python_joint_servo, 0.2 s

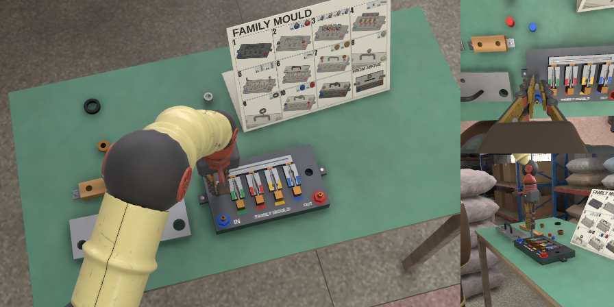R joints 53 18 37 95 0 30 -33, 342 -418 103, -1 0 -100, -34 -94 0, 11. Torso joints 284. Base. Camera -99 -149 1433, 33 -23 -91, -56 -83 1
arm.servo_j([0.931, 0.318, 0.649, 1.655, -0.003, 0.524, -0.581])
arm.gripper.move(0.011)
torso.move(0.284)
base.move(0.000, 0.000, 0.000)

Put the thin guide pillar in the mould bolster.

arm.servo_j([0.932, 0.337, 0.661, 1.646, 0.000, 0.496, -0.584])
arm.gripper.move(0.007)
